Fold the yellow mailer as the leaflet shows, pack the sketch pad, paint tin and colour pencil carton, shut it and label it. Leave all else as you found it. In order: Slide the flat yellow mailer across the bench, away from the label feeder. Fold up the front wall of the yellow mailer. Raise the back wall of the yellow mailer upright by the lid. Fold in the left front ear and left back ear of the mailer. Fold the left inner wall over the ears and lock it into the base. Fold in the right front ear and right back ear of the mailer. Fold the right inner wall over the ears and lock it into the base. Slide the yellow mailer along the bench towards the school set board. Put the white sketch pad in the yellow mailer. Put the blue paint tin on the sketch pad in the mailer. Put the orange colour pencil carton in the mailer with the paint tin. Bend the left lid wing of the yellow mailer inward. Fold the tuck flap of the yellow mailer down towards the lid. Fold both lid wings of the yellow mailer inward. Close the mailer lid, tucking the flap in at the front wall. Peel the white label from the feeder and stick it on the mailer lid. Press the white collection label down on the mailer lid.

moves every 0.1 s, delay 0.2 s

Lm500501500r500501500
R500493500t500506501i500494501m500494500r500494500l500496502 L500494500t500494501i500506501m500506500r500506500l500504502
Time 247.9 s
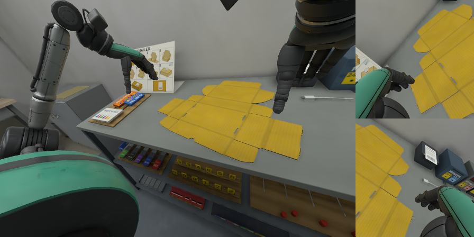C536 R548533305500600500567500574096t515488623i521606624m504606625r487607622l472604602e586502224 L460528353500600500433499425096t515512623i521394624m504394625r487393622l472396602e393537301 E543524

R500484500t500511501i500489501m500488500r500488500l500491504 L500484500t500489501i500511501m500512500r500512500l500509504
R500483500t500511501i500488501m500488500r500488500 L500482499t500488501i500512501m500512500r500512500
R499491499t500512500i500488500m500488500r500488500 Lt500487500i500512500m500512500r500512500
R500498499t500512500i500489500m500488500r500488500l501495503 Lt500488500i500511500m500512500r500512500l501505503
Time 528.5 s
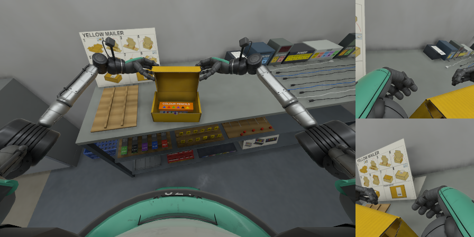C554 R524578377414547482479500598066t515506625i521587626m504587626r488588621l473590609e592566280 L473579377585547478475500403067t515494625i521412626m504412625r488412621l472410609e404565283 E500550

R499499500t503502500 Lt502499500
hold
Rt502501500m500499500r500499500l500499500 Lt502500500i500499500r500501500
R500499499500500500500t500505500i500494500m500494500r500495500l500494500 L500500499501501500500t501501500i500505500m500506500r500507500l500505500
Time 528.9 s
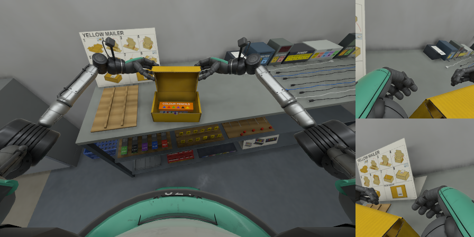C554 R523578377414547482479500598065t515506625i521587626m504587626r488588621l473590609e591566281 L473579377585547478475500403066t515494624i521412626m504412625r488412621l472410609e404565283 E500550

R499499497501498500500t500510500i500490500m500490500r500495500l500494500 L500500497501502500500t500501500i500510500m500511500r500505500l500510500
R499500495502497500500t500505500i500498500m500499500r500495500l499495500 L501500495502503500500i500510500m500505500r500505500l500506500
R499500494502496500500t501512499i500496499m500498499r500494500l499495500 L501500494502503500500i500504500m500505500r500505500l500504500
R499500494502496499500t502516498i500494499m500497499r500493500l500494500 L500500494502503500500t501497500m500501500
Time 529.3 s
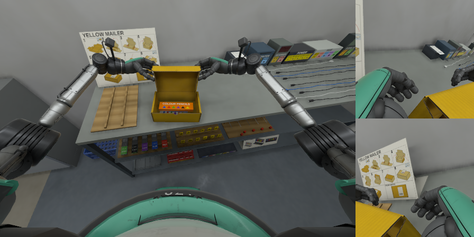C553 R523577376414547480477499597054t514511625i521580626m504580626r488583621l473584609e591566281 L473579377585547477473501404060t515494624i521419626m504420625r488417621l472418609e404565283 E500550

R499500495502497500500t501508500i500496500m500497500l500496500 L500500494502504500500t501491500i500502499m500503499r500506500l500505500
R498500495502497500500t501504500i500497500m500496500r500495500l500495500 L500500494502504500500t501491500i500503499m500502500r500505500l500505500
R498501495502496500500t501494501i500501500m500499500r500501500l500501500 L500500494502504500500t501492500i500504500m500503500r500505500l500505500
R499501491507497500500t501493501i500501500m500499500 L500501492506502500500t501493500i500504500m500504500r500505500l500504500
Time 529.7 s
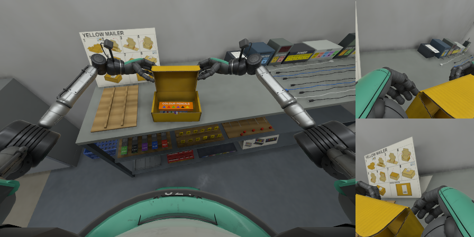C553 R523577374415548478473496596040t515522624i521576625m504578625r488576621l472578609e591566280 L473579374584548474468504405052t514490624i521423625m504423625r488424621l473422609e404566282 E500550

R500503486513499500500t501493500 L500503487513501500500t501494500i500505500m500504500r500505500l500504500
R500504482517500500500t501495500 L500505482518500500500t500498500i500497500m500498500r500495500l500495500
R499505481519500500500e512513476 L501505480519500500500e487514475
R500506481519500500500t501499500 L501506481519500500500i500495500
